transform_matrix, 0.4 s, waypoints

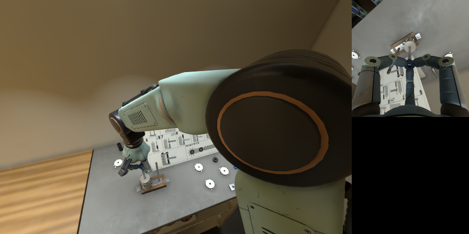R 377 227 1036, -1 0 -100, 86 50 -1, 16, tips 0 -18 131, 13 7 131, -14 7 132. Base. Camera 54 184 1534, 74 -24 -63, -30 -95 0
matrix: -0.503 0.864 -0.010 0.377 0.864 0.503 0.002 0.227 0.006 -0.008 -1.000 1.036; gripper: 0.016; thumb: 0.000 -0.018 0.131; index: 0.013 0.007 0.131; middle: -0.014 0.007 0.132
base: 0.000 0.000 0.000

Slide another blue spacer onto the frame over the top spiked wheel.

matrix: -0.503 0.864 -0.008 0.378 0.864 0.503 0.002 0.227 0.006 -0.006 -1.000 1.019; gripper: 0.001; thumb: 0.000 -0.008 0.126; index: 0.000 0.000 0.122; middle: 0.000 -0.003 0.121
